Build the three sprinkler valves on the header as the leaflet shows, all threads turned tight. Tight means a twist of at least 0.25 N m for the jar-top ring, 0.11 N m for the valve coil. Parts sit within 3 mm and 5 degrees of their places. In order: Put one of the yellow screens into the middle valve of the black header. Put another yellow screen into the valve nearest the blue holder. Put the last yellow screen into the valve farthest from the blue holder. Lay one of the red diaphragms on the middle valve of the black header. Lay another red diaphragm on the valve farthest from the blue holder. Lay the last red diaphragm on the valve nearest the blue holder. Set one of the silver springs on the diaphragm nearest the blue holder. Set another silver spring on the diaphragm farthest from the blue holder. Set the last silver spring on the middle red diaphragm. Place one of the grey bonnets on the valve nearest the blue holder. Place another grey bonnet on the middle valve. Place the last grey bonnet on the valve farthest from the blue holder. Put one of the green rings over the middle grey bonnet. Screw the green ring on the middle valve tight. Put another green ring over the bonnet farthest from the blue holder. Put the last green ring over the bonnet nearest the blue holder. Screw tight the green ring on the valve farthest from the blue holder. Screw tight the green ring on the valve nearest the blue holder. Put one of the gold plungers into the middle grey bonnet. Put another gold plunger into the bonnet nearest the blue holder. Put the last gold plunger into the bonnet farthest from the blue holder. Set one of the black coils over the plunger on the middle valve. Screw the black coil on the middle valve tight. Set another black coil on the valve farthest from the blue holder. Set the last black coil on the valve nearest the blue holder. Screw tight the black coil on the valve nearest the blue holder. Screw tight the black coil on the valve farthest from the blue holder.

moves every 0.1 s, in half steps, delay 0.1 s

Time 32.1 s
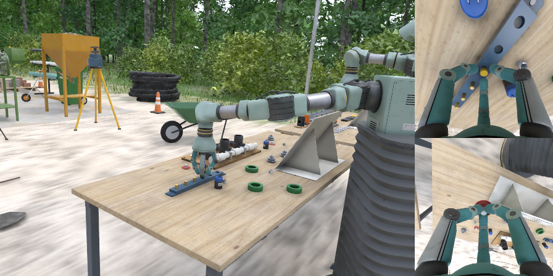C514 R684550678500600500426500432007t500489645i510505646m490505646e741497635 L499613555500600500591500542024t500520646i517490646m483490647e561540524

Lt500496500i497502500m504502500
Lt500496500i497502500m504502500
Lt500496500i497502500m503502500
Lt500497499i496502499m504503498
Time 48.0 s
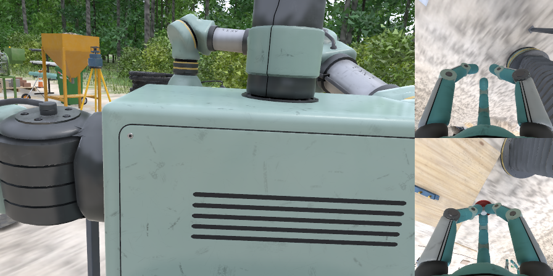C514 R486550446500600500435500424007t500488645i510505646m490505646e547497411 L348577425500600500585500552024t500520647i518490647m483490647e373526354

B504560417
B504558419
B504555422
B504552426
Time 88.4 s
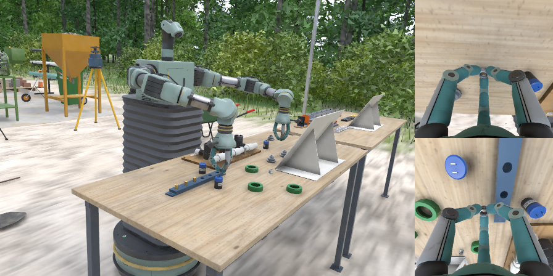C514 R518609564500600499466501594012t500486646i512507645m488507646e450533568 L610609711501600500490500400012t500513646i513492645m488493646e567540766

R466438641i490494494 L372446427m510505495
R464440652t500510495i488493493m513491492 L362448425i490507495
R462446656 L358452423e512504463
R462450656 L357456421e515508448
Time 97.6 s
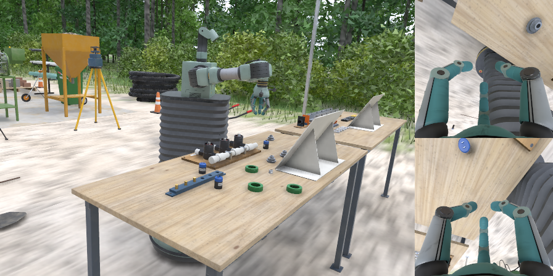C514 R580577726500600500424500565030t500477647i520511646m480511647e562514659 L589576791500600500541500409048t500532646i528484646m473484646e581530860

hold
hold
hold
R495498497
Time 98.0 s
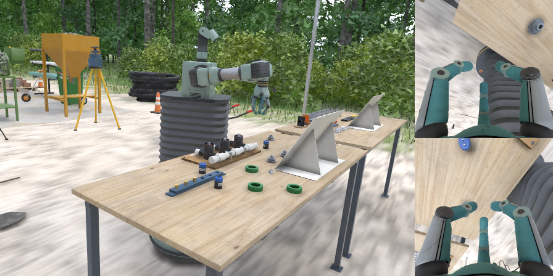C514 R580577728500600500424500565030t500477647i520511646m480511647e562514660 L590577792500600500541500409048t500532646i528484646m473484646e581530860

hold
hold
hold
E498500
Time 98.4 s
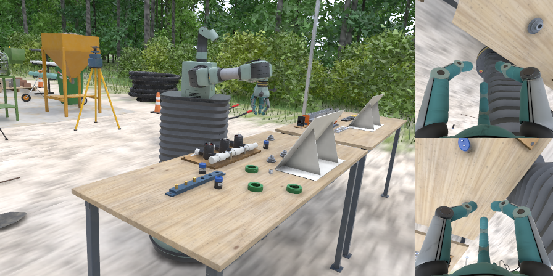C514 R580577727500600500424500565030t500477647i520511646m480511647e562514660 L590577792500600500541500409048t500532646i528484646m473484646e581530860

E482500
E452500
E421500
E401500
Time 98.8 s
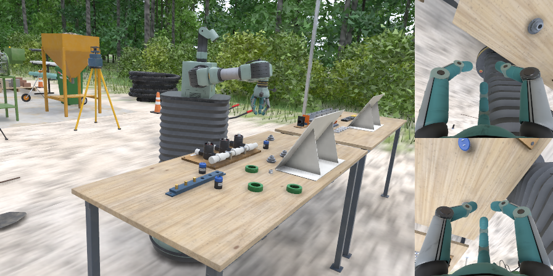C514 R580577727500600500424500565030t500477647i520511646m480511647e562514660 L590577792500600500541500409048t500532646i528484646m473484646e581530860

E402500
E425500
hold
hold
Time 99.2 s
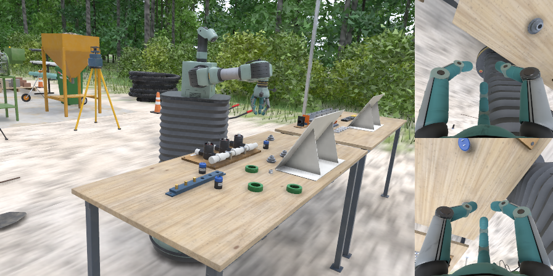C514 R580577727500600500424500565030t500477647i520511646m480511647e562514660 L590577792500600500541500409048t500532646i528484646m473484646e581530860

hold
hold
hold
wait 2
R497496487 L501506489
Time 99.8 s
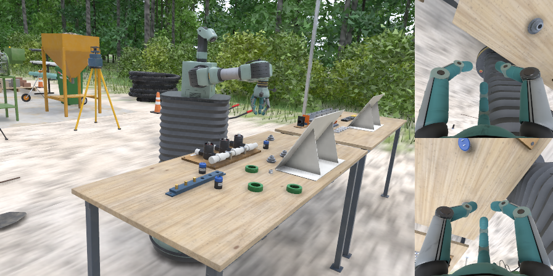C514 R580577727500600500424500565030t500477647i520511646m480511647e562514660 L590577792500600500541500409048t500532646i528484646m473484646e581530860

R496496472 L504514476
R495496445 L511526453
R495496422 L520532431
R494496395 L527538408
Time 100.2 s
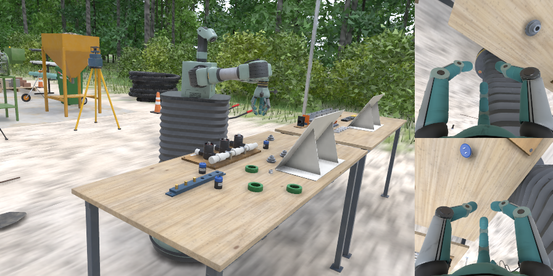C514 R580577722500600500424500565030t500477647i520511646m480511647e560514656 L591580787500600500541500409048t500532646i528484646m473484646e583531857

R492496377 L533544393
R492498359 L538550379
R491498352 L540552372
R491500349 L536554380
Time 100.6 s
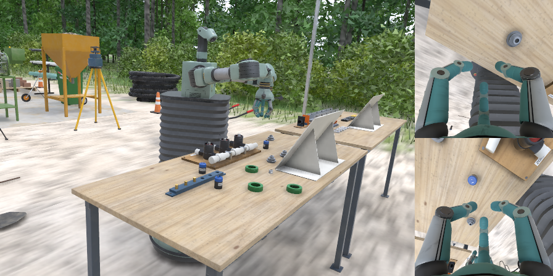C514 R579577700500600500424500565030t500477647i520511646m480511647e547514641 L598588768499600500541501409048t500532646i528484646m473484646e590536840

R492502347 L531554397
R492504347 L526554419e505540415
R493504348 L519552440e499540434
R491508349 L514546459e496540452
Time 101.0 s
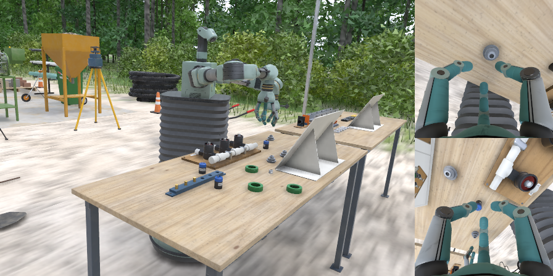C514 R578577673500600501424500565030t500477647i520511646m480511647e527516627 L603598750499600501541501409048t500532646i528484646m473484646e592541821

R491512349 L507540474e495532468
R491516349 L505534486
R493520348 L501528494
R493524348
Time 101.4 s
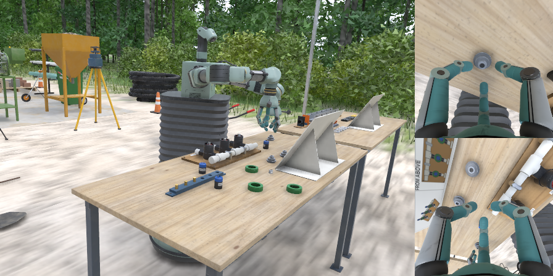C514 R576580646500600501424500565030t500477647i520511646m480511647e512519620 L605606745500600500541500409048t500532646i528484646m473484646e592547815

R493528348 L498506501
R493534348
R493540351e502510499
R492548364
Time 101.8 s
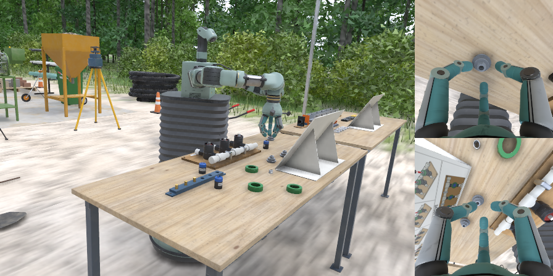C514 R575586619500600501424499565030t500477647i520511646m480511647e505522618 L605607745500600500541500409048t500532646i528484646m473484646e591549814

R492552382
R494560408
R496566430
R497568451
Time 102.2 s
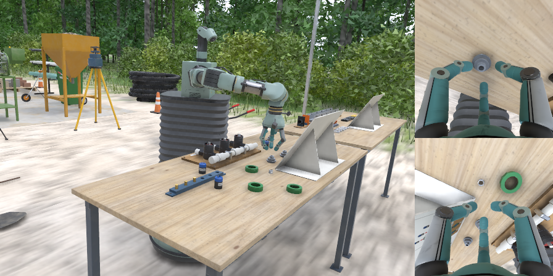C514 R574596598500600501424499565030t500477647i520511646m480511647e507525618 L605607745500600500541500409048t500532646i528484646m473484646e591549814

R497568470
R498560484
R498550494
R499532498
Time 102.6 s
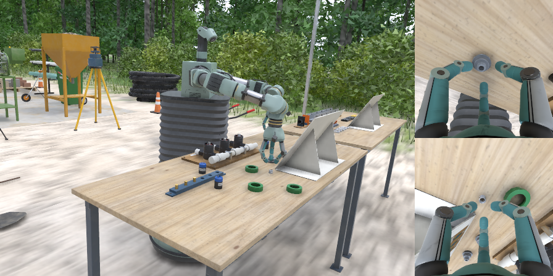C514 R574608592500600500424500565030t500477647i520511646m480511647e510530619 L605607745500600500541500409048t500532646i528484646m473484646e591549814

hold
R497502502
hold
hold
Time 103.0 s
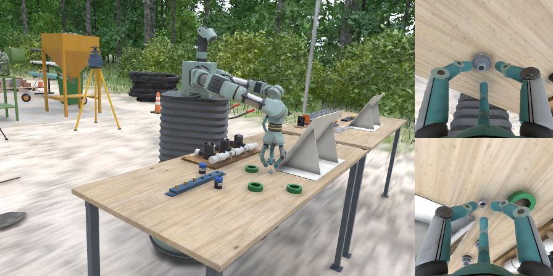C514 R574612592500600500424500565030t500477647i520511646m480511647e512532620 L605607745500600500541500409048t500532646i528484646m473484646e591549814

hold
hold
hold
R498496504
R498494507 L498498504
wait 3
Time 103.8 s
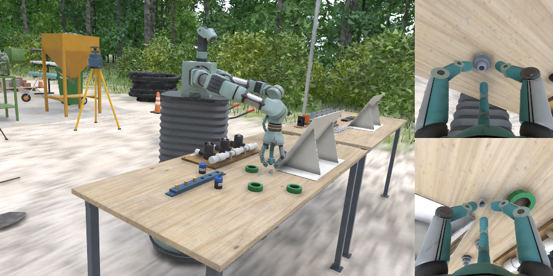C514 R574612593500600500424500565030t500477647i520511646m480511647e511532620 L605607745500600500541500409048t500532646i528484646m473484646e591549815

R500502503 L497506505
R501510502 L497514510
R501518502 L497526512
R500522503 L499532511
R500522503 L498534507
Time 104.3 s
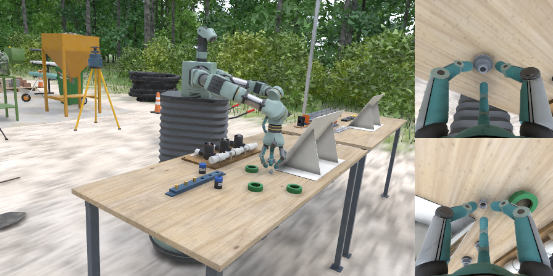C514 R574613592500600500424500565030t500477647i520511646m480511647e512532620 L605610746500600500541500409048t500532646i528484646m473484646e591550816

R498520504t500504500i497498500m504497500 L498530504
R498516504t500505500i496498500m505497500 L497522502
R498510504t500505500i496498500m505497499 L497514502t500496500i497502500m503502500
Rt500505500i496498500m505498499 Li496502500m504502500
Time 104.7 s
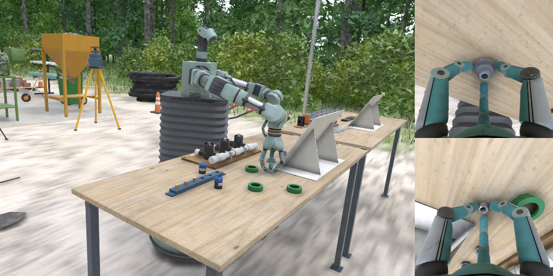C514 R574618592500600500424500565024t500480647i518510646m483510647e513534620 L605616747500600500541500409048t500532646i528484646m473484646e590554816

Ri496498500 Lt500496500i496502500m504502500
Rt500502499i497498499m504498499 Lt500496500i496502500m504502500
Rt500506497i492495496m508495496 Lt500496500i496502500m504502500
L498498501t500498500i499501500m501501500
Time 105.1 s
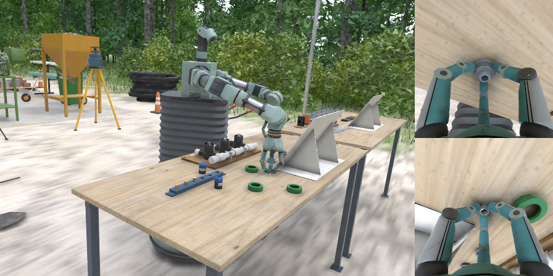C514 R575619593500600500424500565015t500485647i514509647m488507646e514535620 L605617747500600500541500409038t500527646i523486646m477487646e590554816

Rt500507497i492495496m507496496 Lt500496499i495503498m505503498
Ri491494495m508496496 Lt500493497i491505496m509506496
Lt500494498i492504497m508505497
Ri492494495m507496496 Lt500493498i492505497m510506496
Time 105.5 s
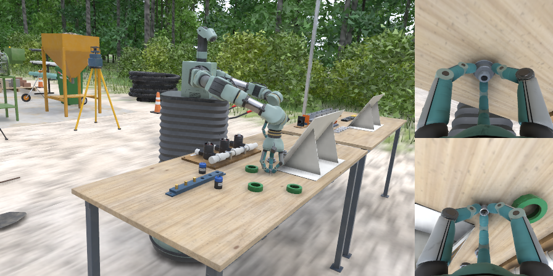C514 R575619593500600500424500565012t500486646i513508646m489506645e514535620 L605617747500600500541500409033t500525646i521488646m479488646e590554816

Lt500492497i490506496m512507495
R498488501
R497480502
R490468510 Li489506495m512508494
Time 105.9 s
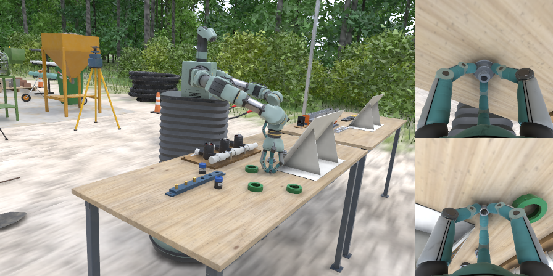C514 R575618593500600500424500565012t500485646i513508646m490506645e514535620 L605617747500600500541500409032t500524646i521488646m479487646e590554816

R482460522 L498496504
R465452540 L498488504
R451448554 L498476504t500492497
R434444575 L498454501i488506495m513508494
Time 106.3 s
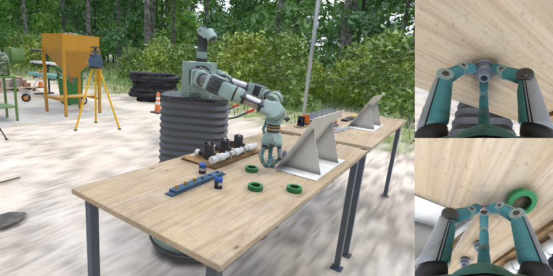C514 R572613595500600500424500565012t500485646i513508646m490506645e508532619 L605616747500600500541500409032t500524646i521488646m479488646e590554816

R424442588 L498436501t500491497
R412444599501500502500t500509495i490493494m509494495 L498414501
R407446605t500510495i489492493m510494494 L497402502m514509493e512442496
R404448611t500511494i487491492m512493493 L497392502t500490496i488508494e510436497
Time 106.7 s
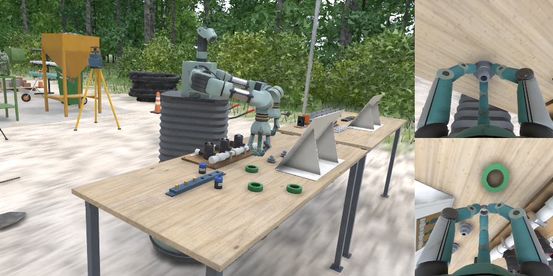C514 R560603609500600499424501565012t500486646i513508646m490506645e491529616 L605607747500600500541500409030t500524646i520487646m481489646e592548816

R404450611 L498390501t500491497i491508496m507504497e508436494
R404452611i487490492 L500390503t500492497i492508496e507428492
R405456610 L498396501i493508497
R411464600e443520512 L497412502m506503497
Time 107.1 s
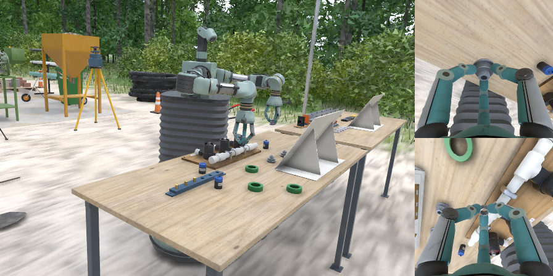C514 R544595628500600499424501565011t500486645i513508645m490506645e474531617 L605588747500600500541500409028t500524646i519487645m484491645e593536816

R424468588 L498426501i493508497m505503498
R439472571 L498452501t500493498i493508497
R453476554 L500472503i494508497m504503498
R468480537 Lt500494498
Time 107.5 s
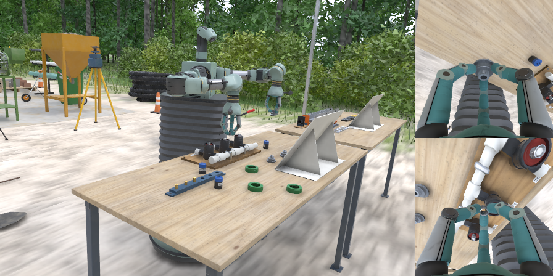C514 R530589644500600500424501565011t500486645i513507645m490506645e465534618 L605575747500600500541500409028t500524646i519487646m484490645e593527816

R478484524t500507496i492493495m507495496 Lt500495498i495507498m502502499
R487486515 Li496506498m501501499
R492490509 Lt500496498i497506498
Rt500508497 Lm500501500
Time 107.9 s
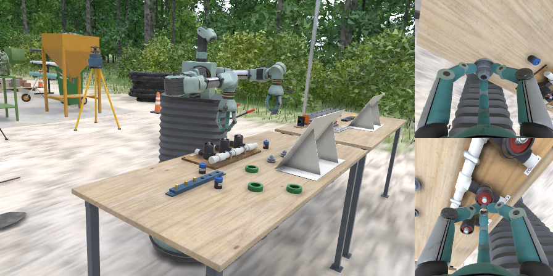C514 R526587649500600500424500565012t500485645i514507645m490506645e463535619 L605574747500600500541500409028t500524647i520488647m484490645e593526816

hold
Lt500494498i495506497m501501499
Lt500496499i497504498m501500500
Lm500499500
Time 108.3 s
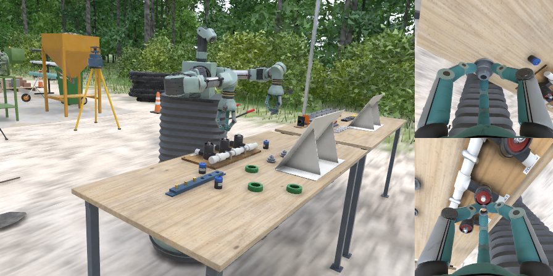C514 R526586649500600500424500565012t500485646i514507645m490505645e463535619 L605574747500600500541500409028t500524646i520488646m484491645e593526816

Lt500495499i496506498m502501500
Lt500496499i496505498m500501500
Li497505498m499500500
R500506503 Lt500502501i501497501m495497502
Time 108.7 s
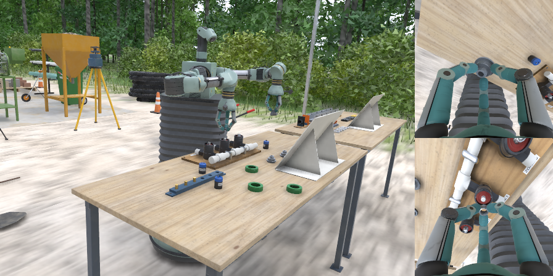C514 R526586649500600500424500565012t500485646i514507645m490505645e463535619 L605574747500600500541500409024t500521646i519491645m485491645e593526816

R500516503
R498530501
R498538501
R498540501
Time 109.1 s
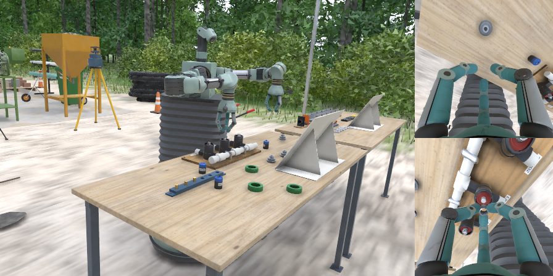C514 R526589649499600500424499565012t500485646i514507645m490505645e463535619 L605574747500600500541500409029t500523647i519489646m480489647e593526816

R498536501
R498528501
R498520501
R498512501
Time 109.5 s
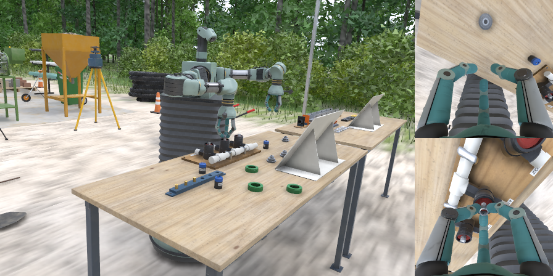C514 R526596649499600500424499565012t500485646i514507645m490505645e462535619 L605574747500600500541500409030t500523647i519489646m480488647e593526816

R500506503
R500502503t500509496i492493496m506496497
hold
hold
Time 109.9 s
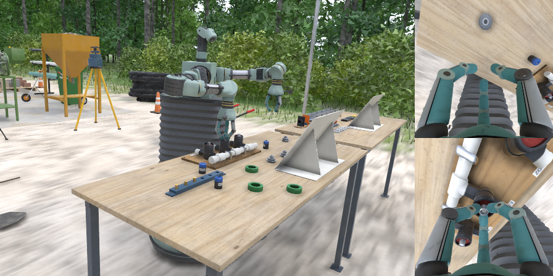C514 R526598649500600500424499565012t500485646i514507646m490506645e463535619 L605574747500600500541500409030t500523647i519489646m480488647e593526816

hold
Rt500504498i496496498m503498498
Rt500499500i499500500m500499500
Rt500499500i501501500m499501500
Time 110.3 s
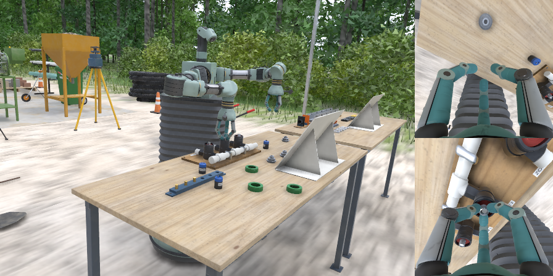C514 R526598649500600500424500565013t500485646i514507646m490506645e463535619 L605574747500600500541500409030t500523647i519489646m480488647e593526816

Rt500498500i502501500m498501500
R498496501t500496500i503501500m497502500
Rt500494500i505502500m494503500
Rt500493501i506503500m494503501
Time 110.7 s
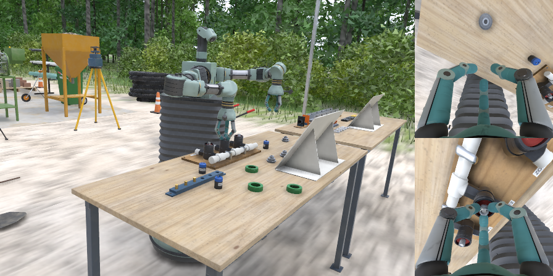C514 R526598649500600500424499565017t500483646i516509646m487507645e463535619 L605574747500600500541500409030t500523647i519489646m480488647e593526816

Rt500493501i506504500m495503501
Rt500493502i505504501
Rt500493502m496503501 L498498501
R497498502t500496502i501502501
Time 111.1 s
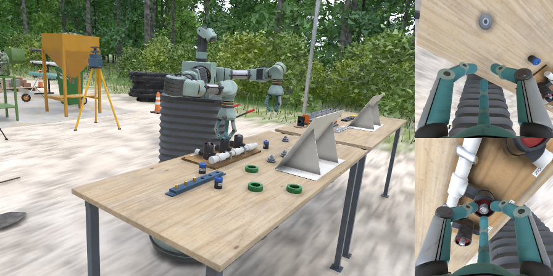C514 R526598649500600500424500565027t500478645i520511646m483510646e462535619 L605574747500600500541500409030t500523647i519489646m480488647e593526816

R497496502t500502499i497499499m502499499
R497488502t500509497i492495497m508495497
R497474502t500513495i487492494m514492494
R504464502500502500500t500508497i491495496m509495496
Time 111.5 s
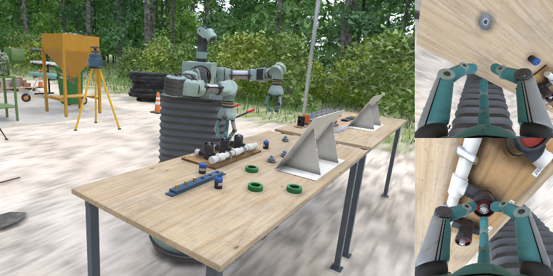C514 R526598649500600500424499565024t500479645i518510645m484509645e462535619 L605574747500600500541500409030t500523647i519489646m480488647e593526816

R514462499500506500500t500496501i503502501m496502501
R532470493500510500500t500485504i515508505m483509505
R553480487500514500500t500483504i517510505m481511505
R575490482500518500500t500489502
